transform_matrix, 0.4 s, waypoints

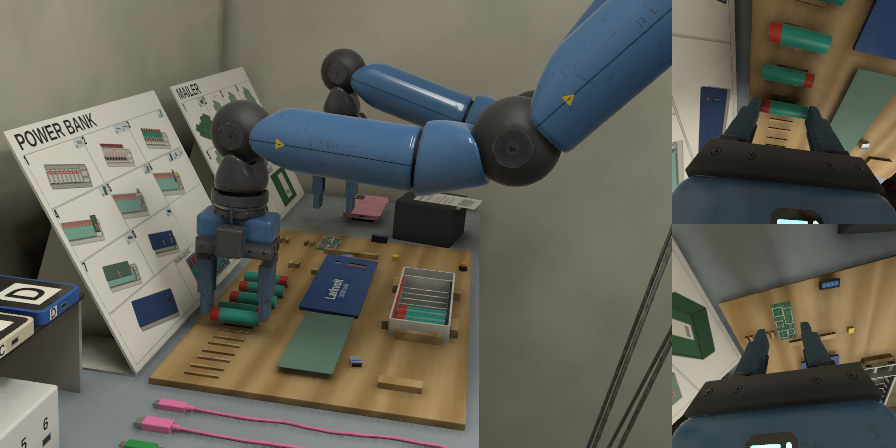R 570 -258 83, 0 0 -100, -100 6 0, 46. L 622 155 42, 0 0 -100, -100 -1 0, 64. Base. Camera 359 1089 435, 14 -95 -28, -98 -17 7
right matrix: -0.056 -0.998 -0.001 0.570 -0.998 0.056 0.001 -0.258 -0.001 0.001 -1.000 0.083; gripper: 0.046
left matrix: 0.008 -1.000 0.000 0.622 -1.000 -0.008 -0.003 0.155 0.003 0.000 -1.000 0.042; gripper: 0.064
base: 0.000 0.000 0.000

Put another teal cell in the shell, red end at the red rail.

right matrix: -0.056 -0.998 0.000 0.570 -0.998 0.056 0.001 -0.258 -0.001 0.001 -1.000 0.083
left matrix: 0.008 -1.000 -0.001 0.587 -1.000 -0.008 -0.003 0.135 0.003 0.001 -1.000 0.068; gripper: 0.060
